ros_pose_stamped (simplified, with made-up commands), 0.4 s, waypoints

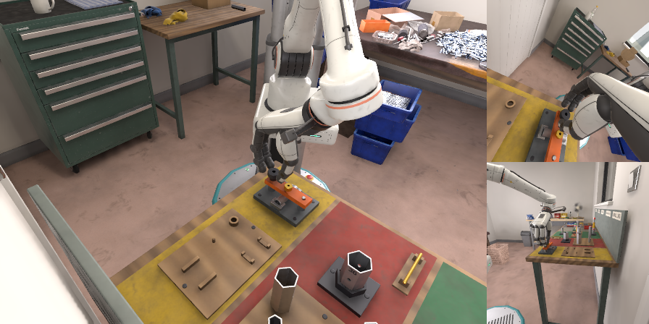R 544 -12 78, -1 1 -100, -70 -72 0, 30, tips 21 41 176, 34 93 178, 9 92 178, -14 59 84, -31 56 77. Base. Camera 1096 -1 556, -76 -12 -64, -17 99 2
pose: {position: {x: 0.5442, y: -0.0117, z: 0.0782}, orientation: {x: -0.927, y: 0.376, z: 0.004, w: 0.002}}
gripper: {position: 0.0301}
thumb: {thumb_x: 0.0207, thumb_y: 0.0409, thumb_z: 0.1763}
index: {index_x: 0.0340, index_y: 0.0926, index_z: 0.1782}
middle: {middle_x: 0.0087, middle_y: 0.0921, middle_z: 0.1779}
ring: {ring_x: -0.0136, ring_y: 0.0592, ring_z: 0.0845}
little: {little_x: -0.0310, little_y: 0.0561, little_z: 0.0769}
base: {forward: 0.0000, left: 0.0000, turn_left: 0.000}

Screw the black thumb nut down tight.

pose: {position: {x: 0.5431, y: -0.0111, z: 0.0804}, orientation: {x: -1.000, y: -0.020, z: 0.004, w: 0.000}}
gripper: {position: 0.0302}
thumb: {thumb_x: 0.0208, thumb_y: 0.0413, thumb_z: 0.1763}
index: {index_x: 0.0335, index_y: 0.0925, index_z: 0.1782}
middle: {middle_x: 0.0088, middle_y: 0.0920, middle_z: 0.1780}
ring: {ring_x: -0.0142, ring_y: 0.0582, ring_z: 0.0922}
little: {little_x: -0.0301, little_y: 0.0559, little_z: 0.0817}
base: {forward: 0.0000, left: 0.0001, turn_left: 0.000}
